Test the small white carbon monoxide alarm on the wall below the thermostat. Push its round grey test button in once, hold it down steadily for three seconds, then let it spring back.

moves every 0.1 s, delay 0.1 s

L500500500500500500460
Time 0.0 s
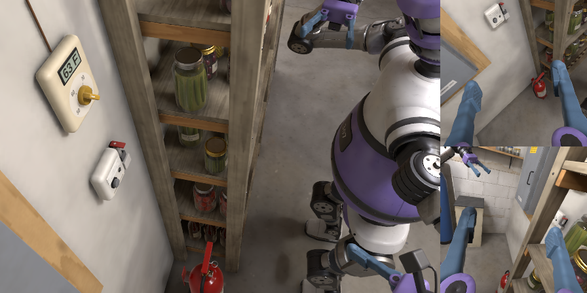C553 R565635439454507411411503546100e576699528 L544645300434549557569509572100e640670281

L494502504500498500460
L485505511500496499460
L474508518501494498460
L465510524501491498460
L460512528500490498460
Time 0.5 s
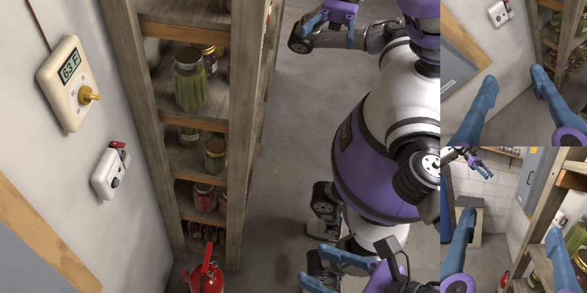C553 R565635439454507411411503546100e576699528 L531649309430551550561507579022e637667280

L459512529500490499466
L459512528501491499500e475488493
L460512528501491499500e469489493
L460512528501491499500
L459512529501491499500
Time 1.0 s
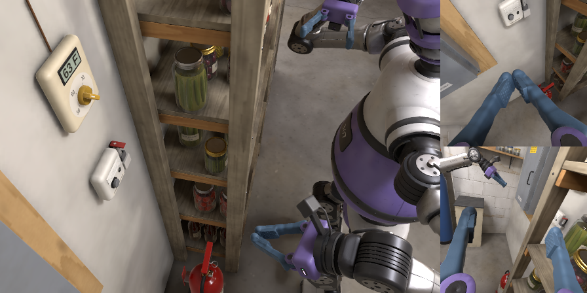C553 R565635439454507411411503546100e576699528 L509656325424553538547504588000e621659277

L459512529501491499500
L459512528501491499500
L459512528501491499500
L459512528501492499500
L459512528500492499500
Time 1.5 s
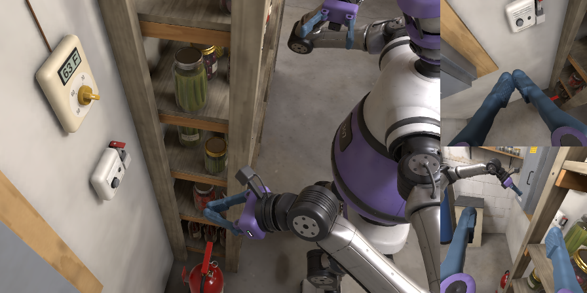C553 R565635439454507411411503546100e576699528 L487662341421555527533502594000e590664278

L460512528500491499500
L460512528501491499500
L460512528501491499500e447515530
L463511526500492499500
L467509523500493499500
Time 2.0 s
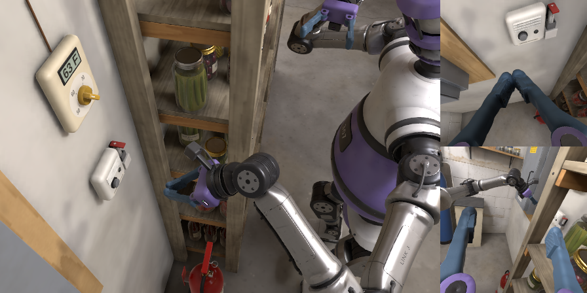C553 R564635439454507411411503546100e575698528 L466669356419557515519500598000e560674293

L473508519500494499500
L480506514500495500500
L488503508500497500500
L495501503
hold
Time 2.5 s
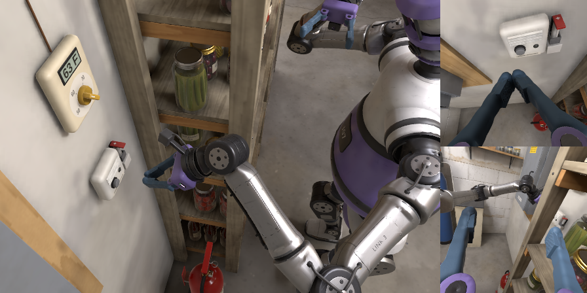C553 R565635439454507411411503546100e575698528 L459671361419558510513500599000e550676302

hold
L500502500
L496508502
L492516503
L487522504
L483525505
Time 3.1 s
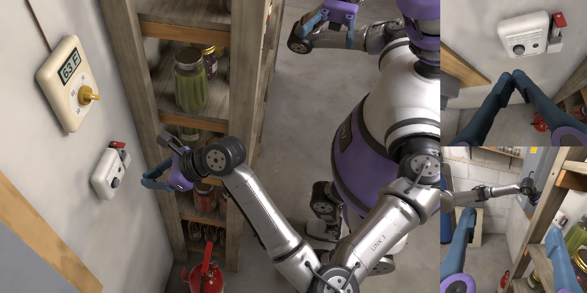C553 R565635439454507411411503546100e575698528 L455677363419558510513500599000e549678303

L480526506
L479522507
L480517506
L482511505
L485505503
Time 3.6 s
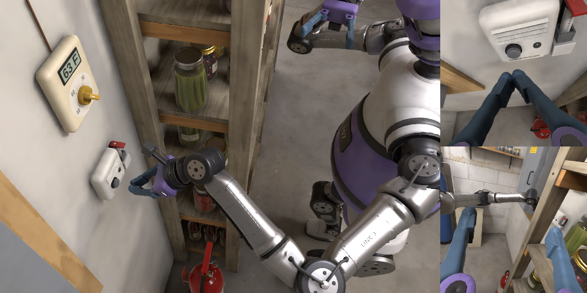C553 R565635439454507411411503546100e575698528 L444688366419558510513500599000e545682310

L489501502
L491500502
L492500502
L493500502
L494500501
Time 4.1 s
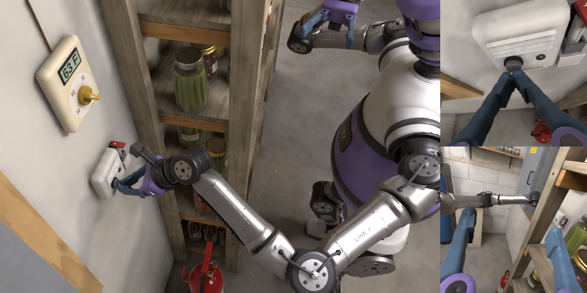C553 R565635439454507411411503546100e575698528 L440688367419558510513500599000e543682314

L495500501
L495500501
hold
hold
hold
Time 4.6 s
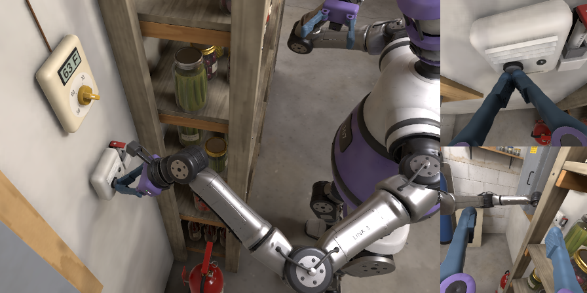C553 R565635439454507411411503546100e575698528 L439688368419558510513500599000e542682314

hold
hold
hold
hold
hold
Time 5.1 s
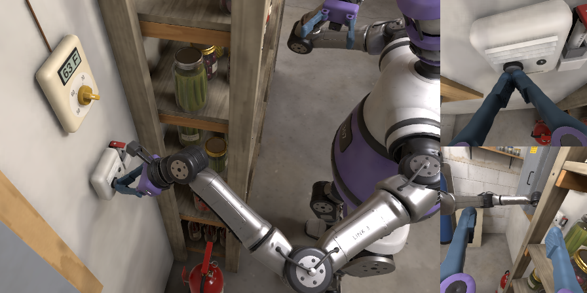C553 R565635439454507411411503546100e575698528 L439688368419558510513500599000e542682314

hold
hold
hold
hold
hold
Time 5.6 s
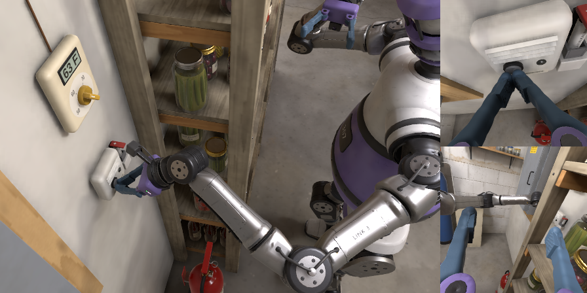C553 R565635439454507411411503546100e575698528 L439688368419558510513500599000e542682314

hold
hold
hold
hold
hold
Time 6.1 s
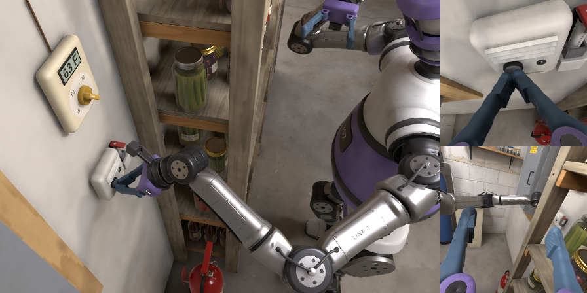C553 R565635439454507411411503546100e575698528 L439688368419558510513500599000e542682314

hold
hold
hold
hold
hold
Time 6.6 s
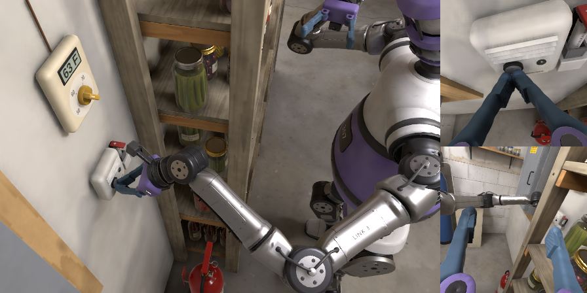C553 R565635439454507411411503546100e575698528 L439688368419558510513500599000e542682314

hold
hold
hold
hold
hold
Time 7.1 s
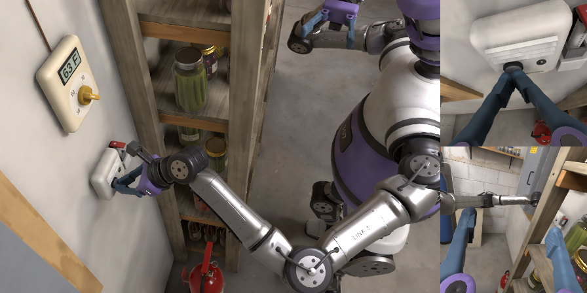C553 R565635439454507411411503546100e575698528 L439688368419558510513500599000e542682314

hold
hold
hold
hold
hold
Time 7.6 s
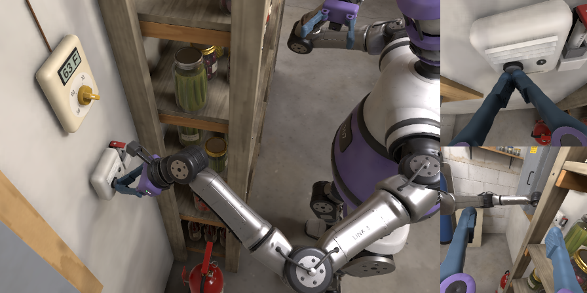C553 R565635439454507411411503546100e575698528 L439688368419558510513500599000e542682314

L500500500
L505499499
L512498497
L519496496500500500540
L527491494500500500540
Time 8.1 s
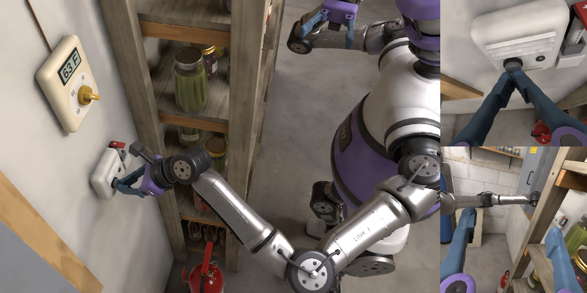C553 R564635439454507411411503546100e575699528 L442688367419558510513500599000e545683311

L533486493500500500540
L535480492500500500540
L534476492500500499540e515486481
L530475494500500499540
L524477495500500500526
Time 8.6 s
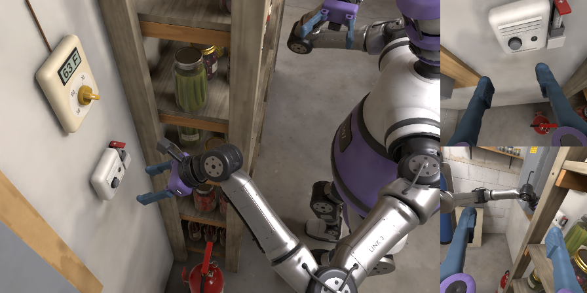C553 R565635439454507411411503546100e576699528 L460678363419558510513500599087e552677300

L517483496
L511487497
hold
L501499500500500499500
L500500501
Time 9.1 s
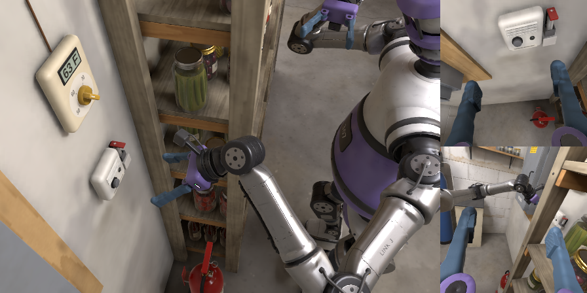C553 R565635439454507411411503546100e576699528 L466671361419558510513500599100e554675298

hold
L500500500
hold
hold
hold
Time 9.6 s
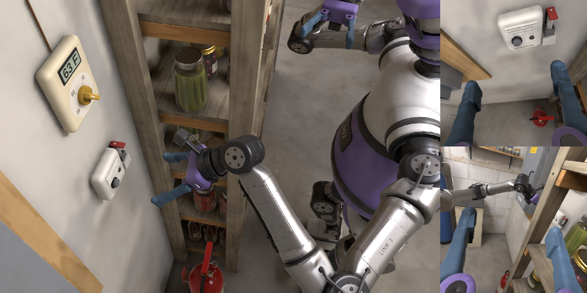C553 R565635439454507411411503546100e576699528 L466671361419558510513500599100e554675298

hold
hold
hold
hold
hold
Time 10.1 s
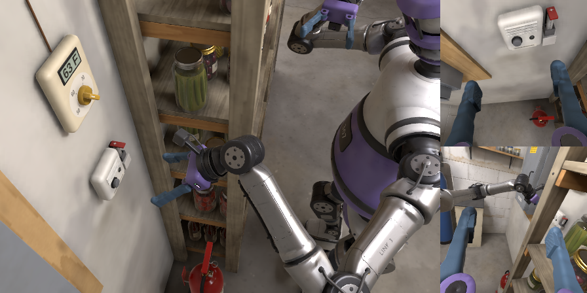C553 R565635439454507411411503546100e576699528 L466671361419558510513500599100e554675298

hold
hold
hold
hold
hold
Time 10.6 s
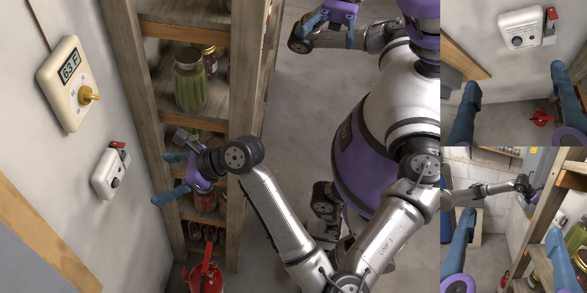C553 R565635439454507411411503546100e576699528 L466671361419558510513500599100e554675298

done
